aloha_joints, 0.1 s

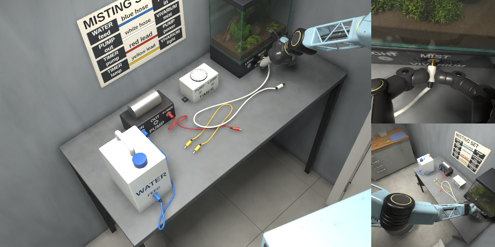R joints 40 96 42 51 -26 10 42, 1003 -277 48, 65 13 -75, 30 -95 9, 7, tips 0 -18 159, 30 124 157, 0 12 159, -30 126 155. Torso joints 782. Camera -18 392 1106, 61 -17 -78, -36 -93 -8
[0.700, 1.678, 0.729, 0.899, -0.459, 0.175, 0.733, 0.04, 0.000, -0.018, 0.159, 0.030, 0.124, 0.157, 0.000, 0.012, 0.159, -0.030, 0.126, 0.155, 0.782]

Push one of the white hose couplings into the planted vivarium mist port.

[0.679, 1.669, 0.704, 0.884, -0.449, 0.183, 0.757, 0.00, 0.000, -0.003, 0.150, 0.030, 0.124, 0.158, 0.000, -0.010, 0.145, -0.030, 0.126, 0.156, 0.782]
